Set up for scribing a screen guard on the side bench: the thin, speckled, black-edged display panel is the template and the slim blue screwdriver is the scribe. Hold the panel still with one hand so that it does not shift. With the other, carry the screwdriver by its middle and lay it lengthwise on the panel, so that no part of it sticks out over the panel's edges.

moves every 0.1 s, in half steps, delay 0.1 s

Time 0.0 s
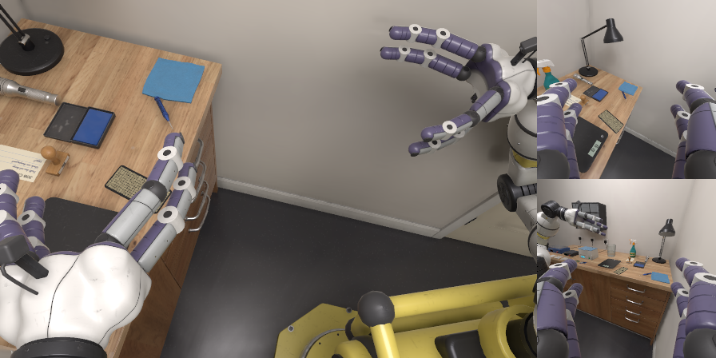C563 R580635374401507487487493599202t529383735i529616735m471616735r471384735e715735372 L450620310488529595596480519202t529617735i529383734m471383734r471617734e431670144

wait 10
Rt500512505i500494503m500494503r500506503
Rt500558516i500470511m500470511r500530511
Rt500609511i500435516m500435516r500565516
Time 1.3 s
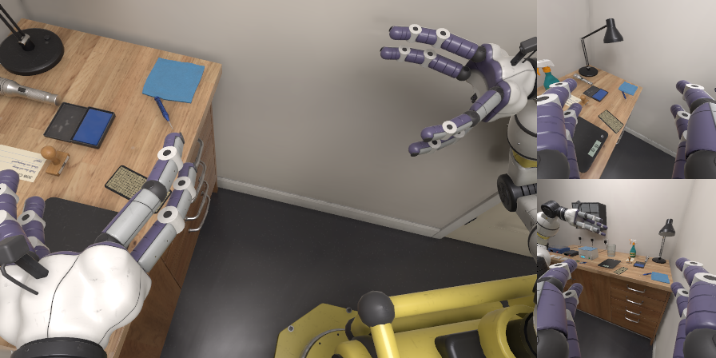C563 R580635374401507487487493599202t529385736i529616735m471616735r471384735e715735372 L450620310488529595596480519202t529617735i529383734m471383734r471617734e431670144

Rt500643484i500420513m500420513r500580513
Rt500622462i500427504m500427504r500573504
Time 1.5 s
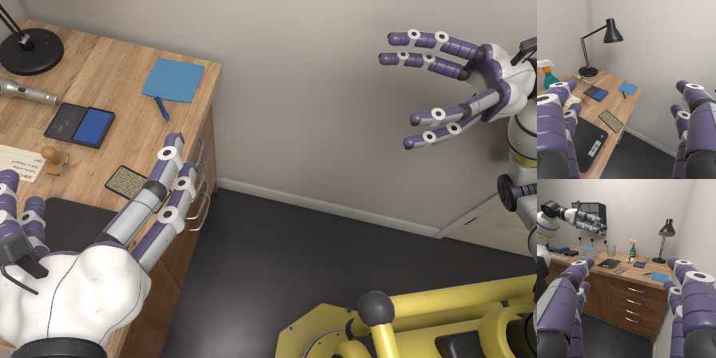C563 R580635374401507488487493599087t529463751i529576748m471576748r471424748e715735372 L450620310488529595596480519202t529617735i529383734m471383734r471617734e431670144

Rt500570467i500456499m500456499r500544499
Ri500488499m500487499r500513499
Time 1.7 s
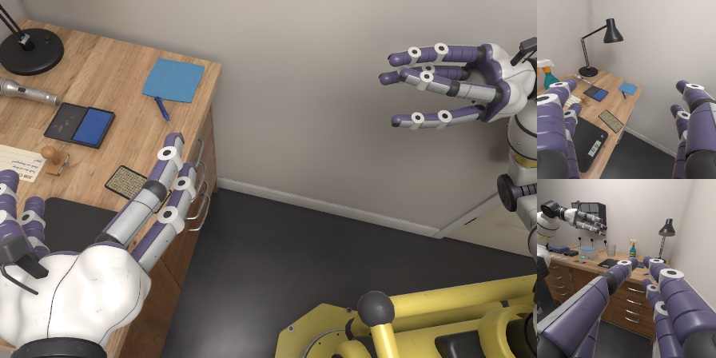C563 R580635374401507488487493599000t529528734i529545752m471539752r471461752e715735372 L450620310488529595596480519202t529617735i529383734m471383734r471617734e431670144

Rt498526481i500485499m500499499r500501499
Rt491508492i500456482m500489487r500511487
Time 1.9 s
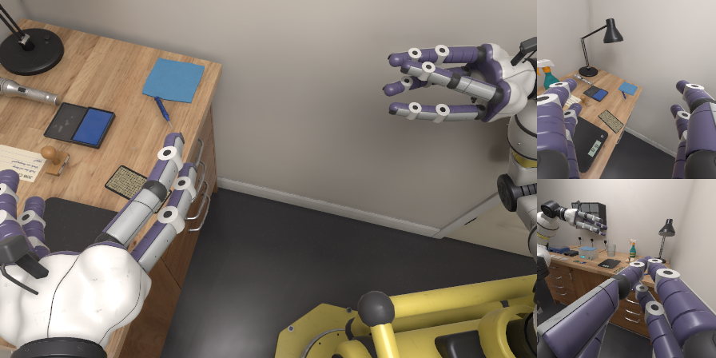C563 R580635374401507488487493599000t529535731i529553752m471522750r471478750e715735372 L450620310488529595596480519202t529617735i529383734m471383734r471617734e431670144

Rt481483501i500459457m500488458r500512458
Rt475464505i500465431m500492433r500508433
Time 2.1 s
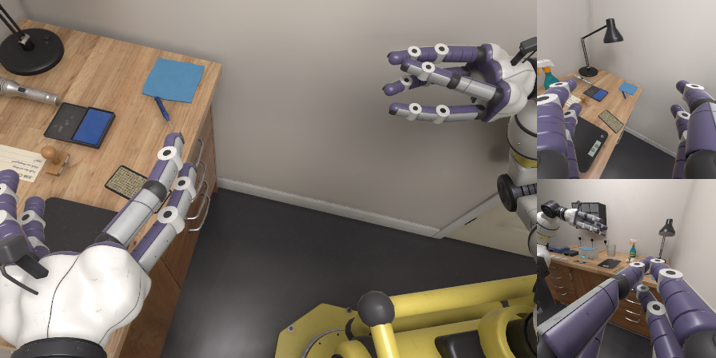C563 R580635374401507488487493599000t528535731i529551751m471519748r471481748e715735372 L450620310488529595596480519202t529617735i529383734m471383734r471617734e431670144

Rt479464506i500476432m500507438r500493438
Rt492484500i500487454m500505465r500495465
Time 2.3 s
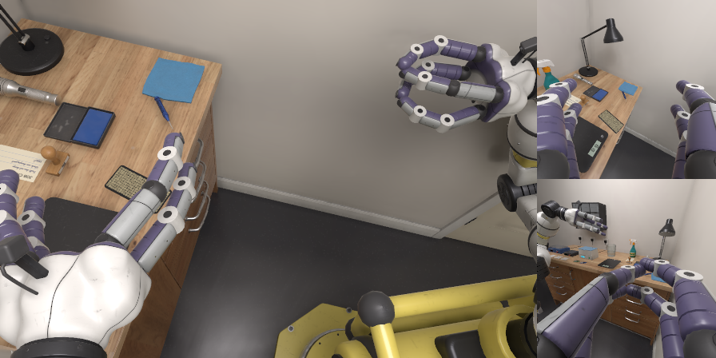C563 R580635374401507487487493599000t511520731i529528722m471510713r471490713e715735372 L450620310488529595596480519202t529617735i529383734m471383734r471617734e431670144

Rt495493498i500507490m500505485
Ri500503495m500503495r500497495
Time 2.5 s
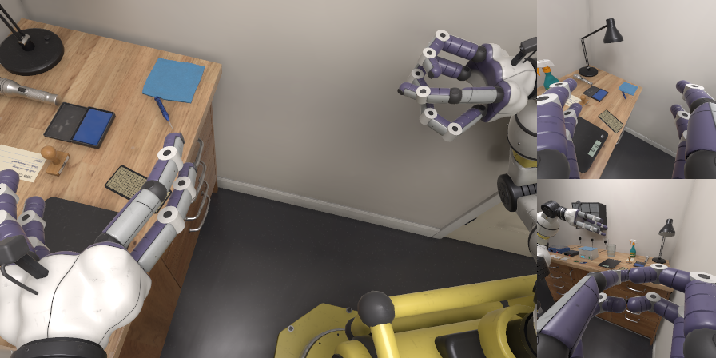C563 R581635374401507488487493599000t503501734i529517678m471515678r471485678e715735372 L450620310488529595596480519202t529617735i529383734m471383734r471617734e431670144

Rt498498500i500502496
Rt500500501e517492502
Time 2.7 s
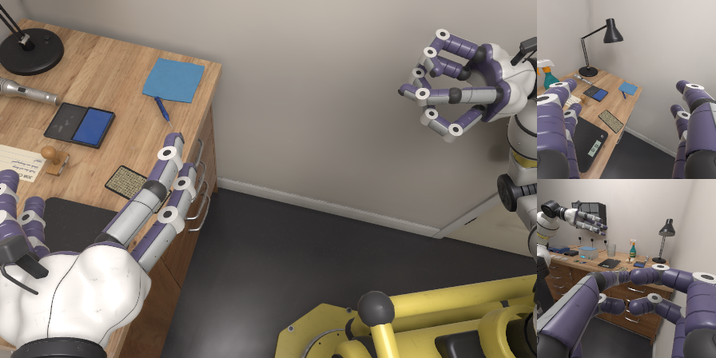C563 R580635374401507488487493599000t500498733i529520677m471517674r471484676e715735372 L450620310488529595596480519202t529617735i529383734m471383734r471617734e431670144

Rt500499501e544478503
Rt500502500i500499499e563466505
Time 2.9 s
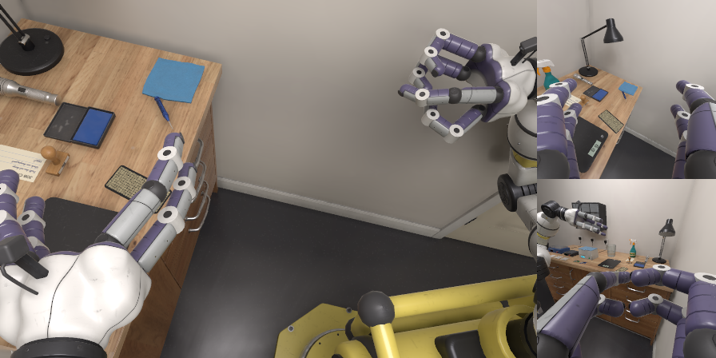C563 R580635374401507488487493599000t500499733i529519674m471518673r471482673e719733372 L450620310488529595596480519202t529617735i529383734m471383734r471617734e431670144

Rt500501500e567462503
Re565462501
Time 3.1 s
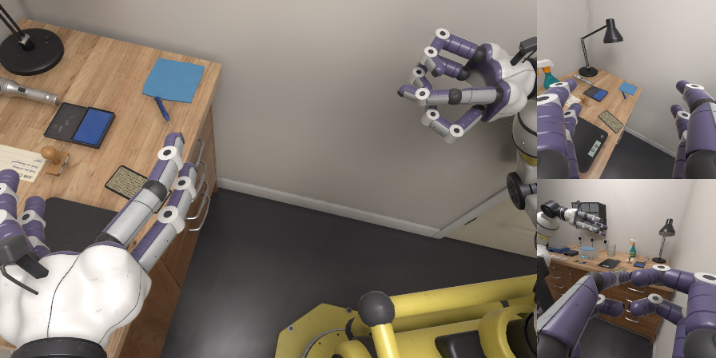C563 R580635374401507488487493599000t500498734i529519674m471518673r471482673e722731373 L450620310488529595596480519202t529617735i529383734m471383734r471617734e431670144

Rt500500501i500499499e562460501
R502500499e560460501
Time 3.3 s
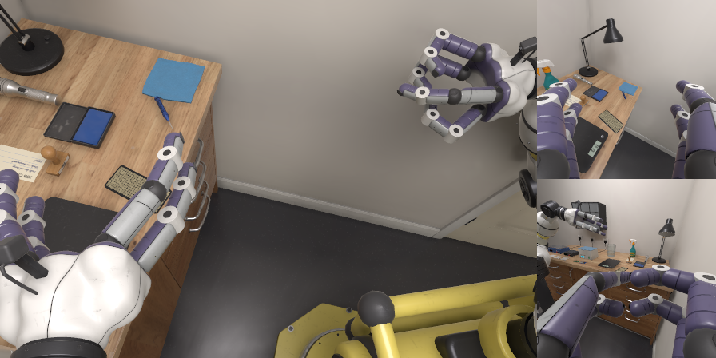C563 R580635374401508488487493599000t500500734i529519674m471518673r471482673e729727373 L450620310488529595596480519202t529617735i529383734m471383734r471617734e431670144

Re557458498
Re556456496
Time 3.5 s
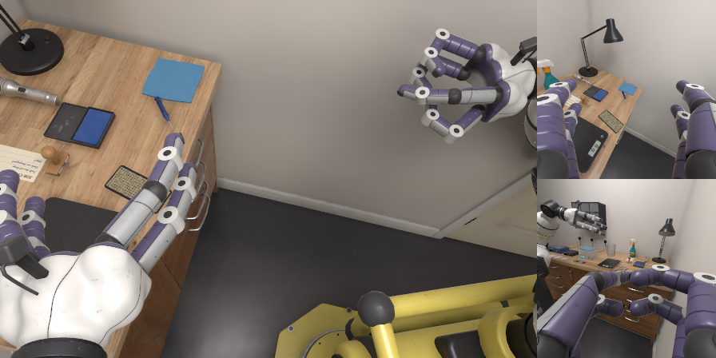C563 R580635374401507488487493599000t500500734i529518673m471518673r471482673e735722373 L450620310488529595596480519202t529617735i529383734m471383734r471617734e431671144

Re553456496
Re553454496
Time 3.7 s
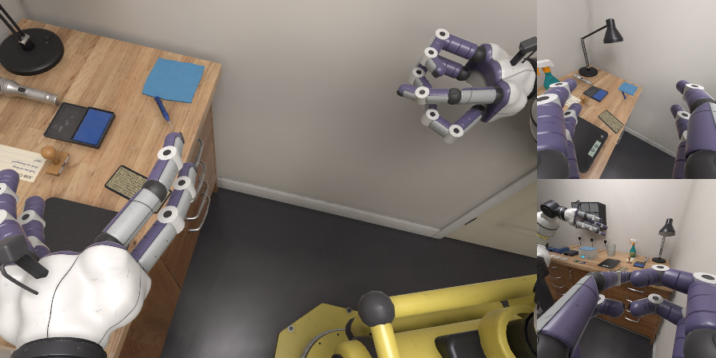C563 R580635374401507488487493599000t500500734i529518673m471518673r471482673e741718373 L450620310488529595596480519202t529617735i529383734m471383734r471617734e431670144

Re547454495
Re545452495
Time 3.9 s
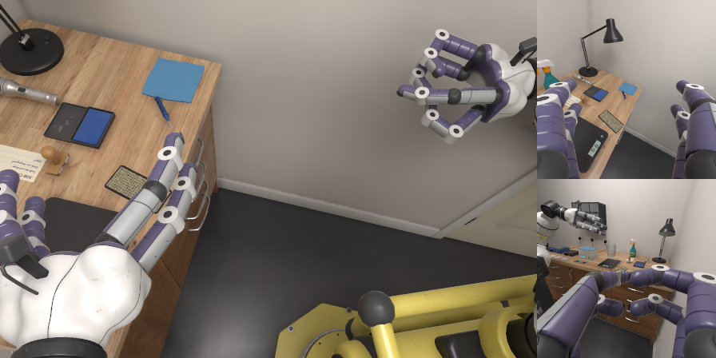C563 R580635374401507488487493599000t500500734i529518673m471518673r471482673e748710372 L450620310488529595596480519202t529617735i529383734m471383734r471617734e431670144

Re543450493
Re541452493
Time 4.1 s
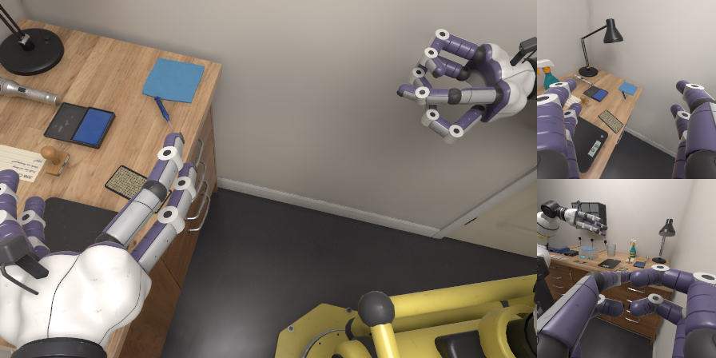C563 R580635374401507488487493599000t500500734i529518673m471518673r471482673e753705372 L450620310488529595596480519202t529617735i529383734m471383734r471617734e431670144

Re538452493
Re535452492
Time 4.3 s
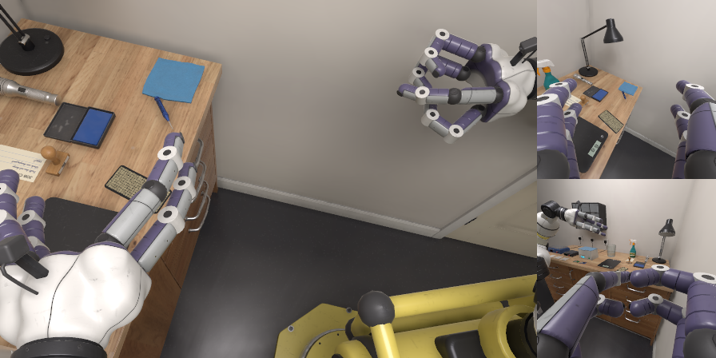C563 R580635374401507488487493599000t500500734i529518673m471518673r471482673e757700371 L450620310488529595596480519202t529617735i529383734m471383734r471617734e431671144

Re534450491
R499500498e529456492 L500500503t500495500i500505500m500505500r500495500
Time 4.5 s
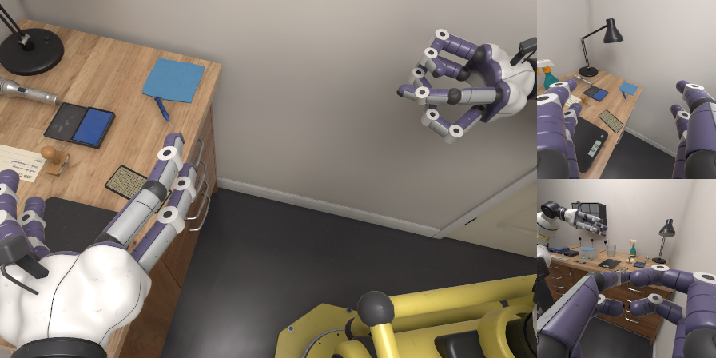C563 R580635374401507488487493599000t500500734i529518673m471518673r471482673e759698371 L450620310488529595596480519202t529617735i529383734m471383734r471617734e431671144

R481506495e498480504 L499508518494500499500t500488500i500512500m500512500r500488500
R457516488 L499518540487498497500t500488500i500512500m500512500r500488500
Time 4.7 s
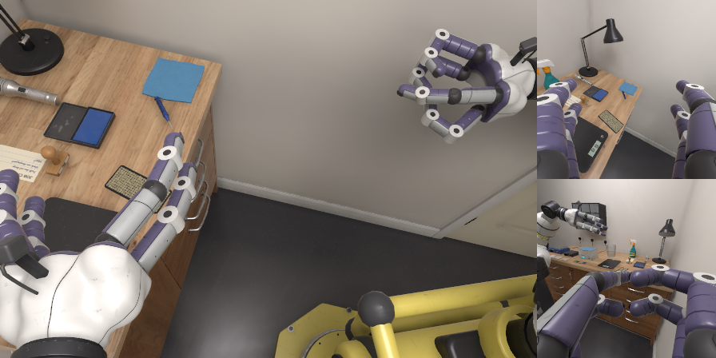C563 R580635374401507487487493599000t500500734i529518673m471518673r471482673e762693370 L450620310488529595596480519202t529616735i529384735m471384735r471616735e431670144

R437522486 L497526557481498495500t500491500i500511500m500511500r500489500
R431522481 L498528561479498496500t500494500i500511500m500511500r500489500e450434571
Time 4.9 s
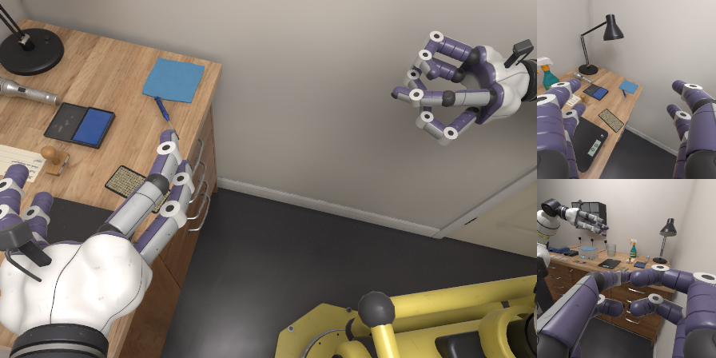C563 R574637372401507487487493599000t500500734i529518673m471518673r471482673e756693373 L449623315487535593596480521184t529605735i529395735m471395735r471605735e426661150

R430522480 L498528561479498496500t500495500i500511500m500511500r500489500e443446582
R431524481 L496530562481498495500t500494500i500511500m500511500r500489500e450450581
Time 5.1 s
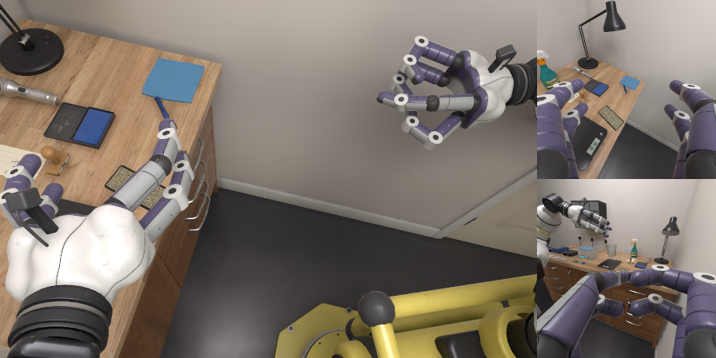C563 R567640370401507487486493599000t500500734i529518673m471518673r471482673e751692376 L449626321487543589595481523174t529601735i529402735m471402735r471598735e420654159

R439520482 L500526557483498495500t500493500i500511500m500511500r500489500
R444520481 L500524554485498497500t500492500i500511500m500511500r500489500e460464581
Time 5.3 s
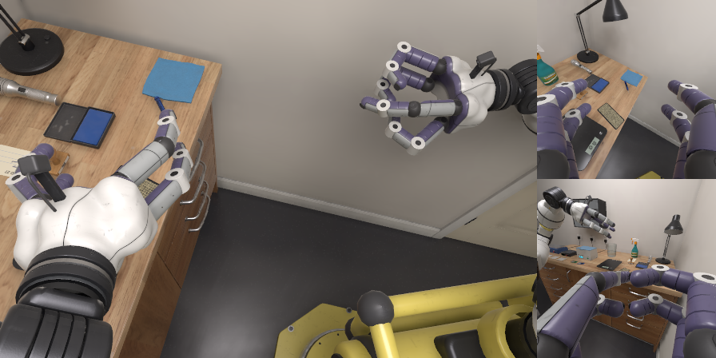C563 R561641369401507487486493599000t500500734i529518673m471518673r471482673e748691377 L449629326487548587595480525166t529598735i529407735m471407735r471593735e418651163

R450518486 L499524547487498497500t500492500i500511500m500511500r500489500e455490585
R460516489 L496518537490500498500t500492500i500511500m500511500r500489500e459508579
